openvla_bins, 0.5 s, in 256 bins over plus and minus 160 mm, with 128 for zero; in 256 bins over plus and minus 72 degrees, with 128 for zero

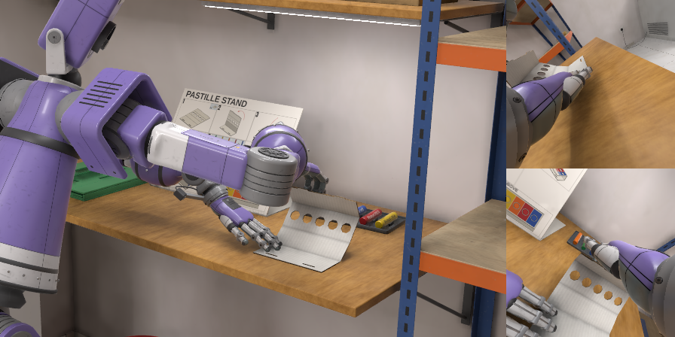R 111 83 1976, 6 92 38, 59 -34 73, 0, tips 64 96 79, 23 80 105, 4 84 111, -14 80 107. L -35 204 2006, 11 98 17, -80 -1 60, 30, tips 55 -104 74, 27 -144 97, 4 -156 99, -18 -145 97. Base. Camera 1561, 2 -96 -27

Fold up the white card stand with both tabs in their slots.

100 126 88 132 129 125 0 128 128 128 128 128 128 128 128 128 129 128 127 128 128 128 128 128 128 40 128 128 128 129 127 127 128 130 130 128 128 128 128 128 128
